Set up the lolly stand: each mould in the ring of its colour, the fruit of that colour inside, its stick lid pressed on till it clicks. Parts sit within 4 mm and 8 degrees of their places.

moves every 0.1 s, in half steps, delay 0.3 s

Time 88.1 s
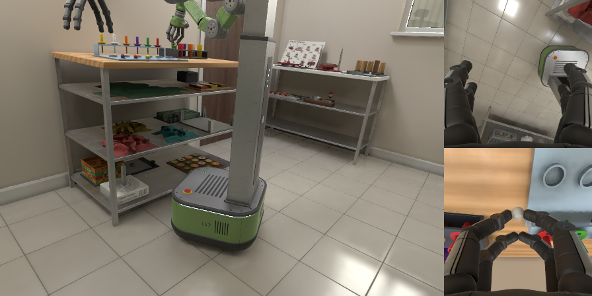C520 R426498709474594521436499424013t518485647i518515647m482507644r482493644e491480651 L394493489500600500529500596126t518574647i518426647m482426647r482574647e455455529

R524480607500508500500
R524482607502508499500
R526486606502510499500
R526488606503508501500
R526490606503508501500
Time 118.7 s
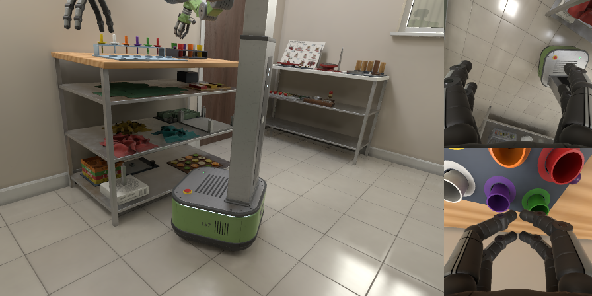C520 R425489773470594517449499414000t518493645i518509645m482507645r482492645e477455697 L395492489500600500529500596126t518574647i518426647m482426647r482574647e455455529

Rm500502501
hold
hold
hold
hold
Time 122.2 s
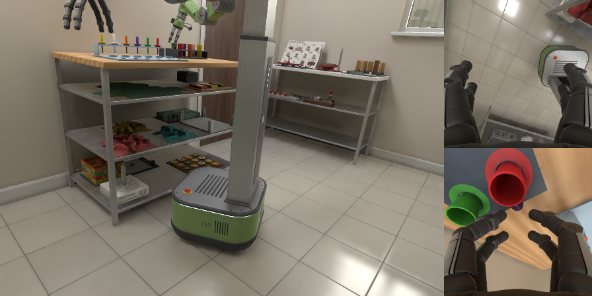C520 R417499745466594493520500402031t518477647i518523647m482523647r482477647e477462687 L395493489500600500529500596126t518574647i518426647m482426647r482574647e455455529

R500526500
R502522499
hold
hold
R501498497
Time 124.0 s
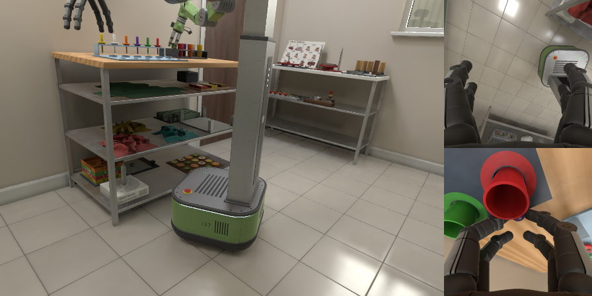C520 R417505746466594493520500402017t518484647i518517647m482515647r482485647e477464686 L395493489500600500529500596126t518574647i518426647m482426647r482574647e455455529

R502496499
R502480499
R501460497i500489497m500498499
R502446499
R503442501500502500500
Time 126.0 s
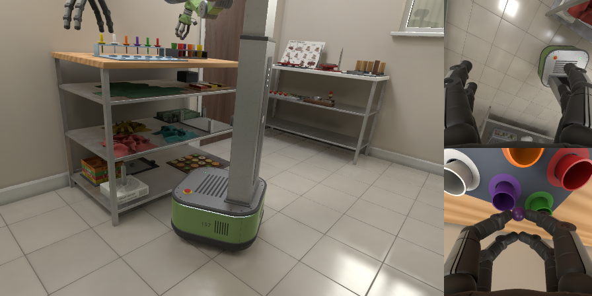C520 R427491778470594515455500411015t518486647i518516647m482507644r482493644e477451701 L395493489500600500529500596126t518574647i518426647m482426647r482574647e455455529

hold
R501498497502500499500
hold
Rt500505498i500492497r500501499
R502498495t500502499i500497499m500499500r500501500
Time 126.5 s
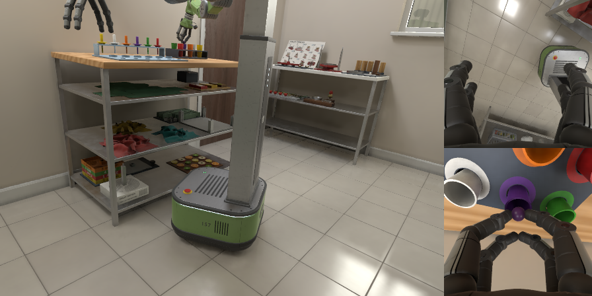C520 R428495781470594517449499414015t518486647i518516647m482507644r482493644e478452702 L395493489500600500529500596126t518574647i518426647m482426647r482574647e455455529

R504498494t500499500i500501500m500501500r500499500
Rt500499500i500501500m500502500r500498500
R503496497t500498500i500502500m500503500r500498500
Rt500498500i500502500m500503500r500497500
R501494497t500496500i500504500m500507501r500493501
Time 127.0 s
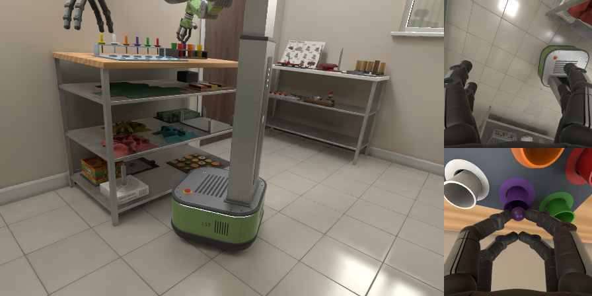C520 R428496781471594518449500414016t518485647i518517647m482507644r482492645e478453701 L395493489500600500529500596126t518574647i518426647m482426647r482574647e455455529

R498482490i500502499m500508501r500492501
R492470477t500498500i500500499m500508502r500492502
R481470451
R472476429m500503501r500497501
R465482413
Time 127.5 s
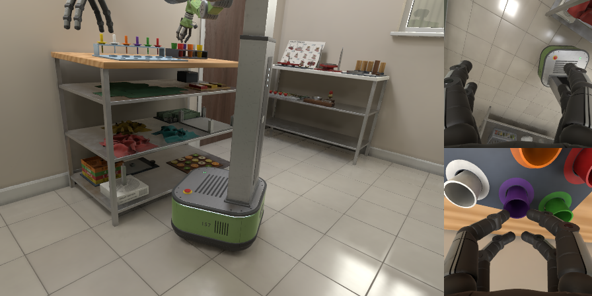C520 R428494780471594518449500414024t518481647i518521647m482514645r482486645e478453701 L395493489500600500529500596126t518574647i518426647m482426647r482574647e455455529

R462488405r500499500
R461492404m500501500
R461492404
R461492404
R461492404
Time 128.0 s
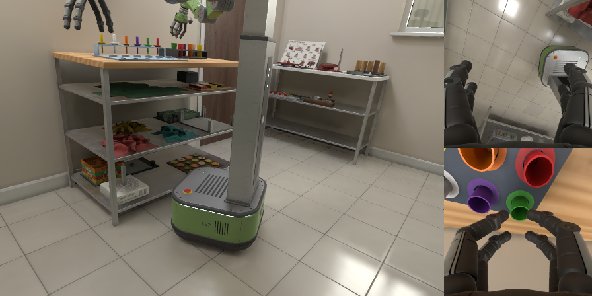C520 R419488759471594518449501414024t518480647i518520646m482519646r482481646e475462686 L395493489500600500529500596126t518574647i518426647m482426647r482574647e455455529

R461492404
R462492405
R462492405
R462492405
R464500411
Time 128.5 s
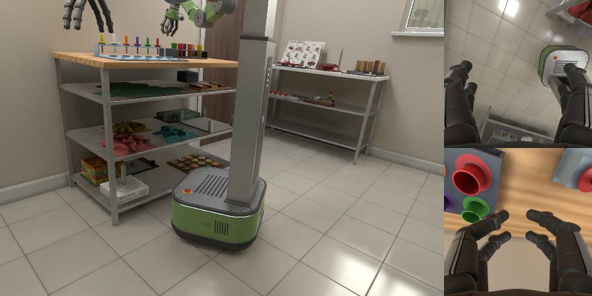C520 R409486736471594518449501414024t518480647i518520646m482519646r482481646e473466675 L395493489500600500529500596126t518574647i518426647m482426647r482574647e455455529

R468508420
R478516444
R488522468
R496516486
hold
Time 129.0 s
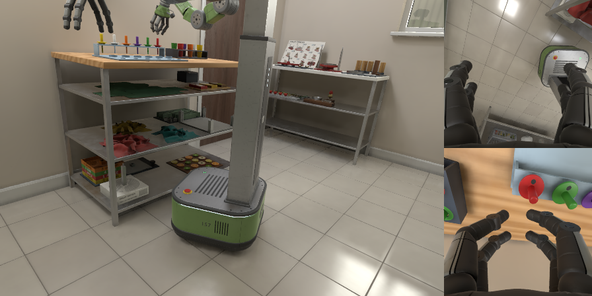C520 R399487710471594518449501414024t518480647i518520646m482519646r482481646e470470662 L394493489500600500529500596126t518574647i518426647m482426647r482574647e455455529

hold
hold
hold
R503524501t500504499i500498500m500498500r500502500
R503546503t500506499i500495500m500496500r500505500
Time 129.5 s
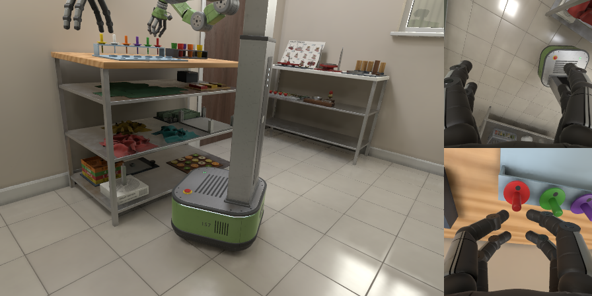C520 R398489707471594518449500414024t518480647i518520646m482519646r482481646e471472661 L394493489500600500529500596126t518574647i518426647m482426647r482574647e455455529

R503552503
R503544501t500505500i500495500m500496500r500505500
R502526499t500504500i500495500m500496500r500505500
R502508499t500504500i500495500m500496500r500505500
Rt500499500i500501500m500496500
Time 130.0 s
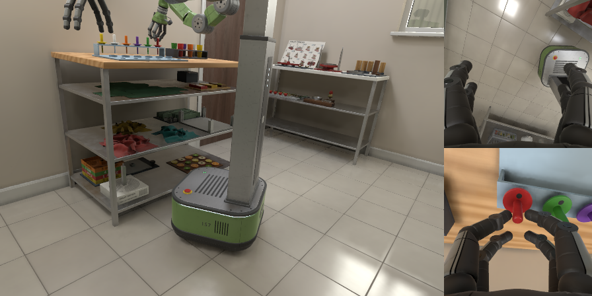C520 R398497708471594518449500414015t518485646i518516646m482517646r482484646e473475660 L394493489500600500529500596126t518574647i518426647m482426647r482574647e455455529

Rt500503499i500496499m500497499r500503499
Rt500510495i500486494m500488494r500512494
Rt500517492i500477489m500480489r500520489
Rt500519491i500474487m500479489r500521488
Rm500482491r500518490
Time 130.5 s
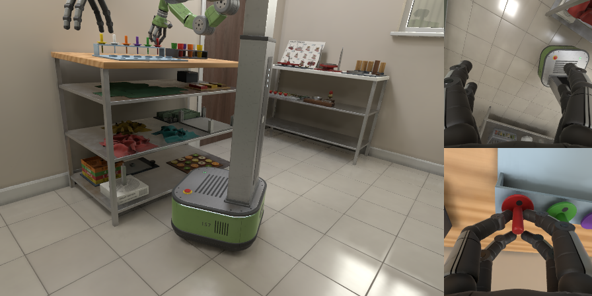C520 R398500708471594518449500414011t518487647i518514646m482511646r482491646e474476659 L395493489500600500529500596126t518574647i518426647m482426647r482574647e455455529

R503498501i500475488
R503482501t500515493i500479490m500487493r500514493
R502464499t500509496i500486494m500494497r500507497
R502450499t500507498i500489496m500496499r500504499
R503446501t500507497
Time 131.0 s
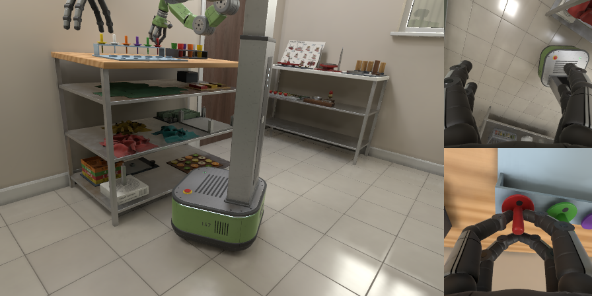C520 R398500708471594517449500414008t518488646i518513646m482506643r482495643e474476659 L395493489500600500529500596126t518574647i518426647m482426647r482574647e455455529

R504446505t500508497r500505498
R509450511
R522460532
R536468554
R549476573
